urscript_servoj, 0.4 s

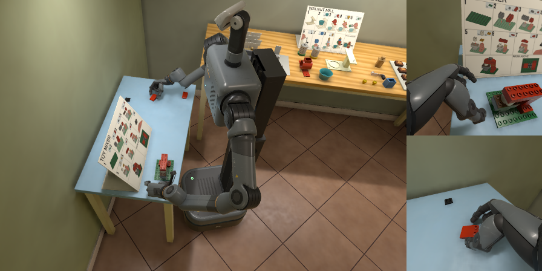R joints -36 44 -8 87 -17 -4 122, 354 -495 26, 44 41 -80, 58 -81 -10, 23, tips 17 19 123, 26 74 125, 6 43 74, -13 40 67. L joints 3 66 -57 96 -38 9 137, 401 184 65, -16 -62 -76, -99 12 12, 45, tips 17 -4 122, 27 -88 123, 6 -44 75, -13 -40 67. Torso joints 758. Base. Camera 399 868 1328, -18 -59 -79, -98 20 7
servoj([-0.6250, 0.7743, -0.1463, 1.5150, -0.3039, -0.0667, 2.1358]) # right
rq_move(195) # right
set_thumb([0.017, 0.019, 0.123]) # right
set_index([0.026, 0.074, 0.125]) # right
set_middle([0.006, 0.043, 0.074]) # right
set_ring([-0.013, 0.040, 0.067]) # right
servoj([0.0546, 1.1580, -1.0026, 1.6751, -0.6624, 0.1649, 2.3991]) # left
rq_move(135) # left
set_thumb([0.017, -0.004, 0.122]) # left
set_index([0.027, -0.088, 0.123]) # left
set_middle([0.006, -0.044, 0.075]) # left
set_ring([-0.013, -0.040, 0.067]) # left
set_torso([0.758])
set_base([0.000, 0.000, 0.0000])

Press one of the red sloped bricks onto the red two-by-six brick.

servoj([-0.6020, 0.7431, -0.1476, 1.4747, -0.3111, -0.0511, 2.1139]) # right
rq_move(216) # right
set_thumb([0.017, 0.024, 0.123]) # right
set_index([0.026, 0.066, 0.125]) # right
servoj([0.0538, 1.1579, -1.0017, 1.6750, -0.6622, 0.1654, 2.3983]) # left
rq_move(134) # left
set_ring([-0.013, -0.040, 0.066]) # left
